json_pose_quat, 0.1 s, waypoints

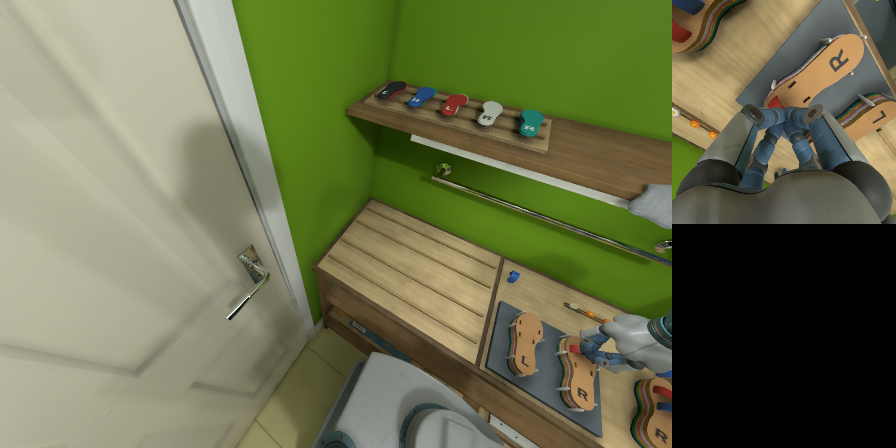R 453 -271 860, 0 0 -100, 2 100 0, 0, tips 0 -9 158, 10 0 159, 0 10 158, -11 0 158. Base. Camera 2 206 1495, 53 35 -77, 55 -83 0
{"arm": {"position": [0.453, -0.271, 0.860], "rotation": [0.002, 0.008, 1.000, 0.001], "gripper": 0.000, "thumb": [0.000, -0.009, 0.158], "index": [0.010, 0.000, 0.159], "middle": [0.000, 0.010, 0.158], "ring": [-0.011, 0.000, 0.158]}, "base": [0.000, 0.000, 0.000]}

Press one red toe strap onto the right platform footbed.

{"arm": {"position": [0.453, -0.272, 0.870], "rotation": [0.000, 0.008, 1.000, 0.003], "gripper": 0.044, "thumb": [0.000, -0.033, 0.158], "index": [0.035, 0.000, 0.158], "middle": [0.000, 0.035, 0.158], "ring": [-0.035, 0.000, 0.157]}, "base": [0.000, 0.000, -0.001]}
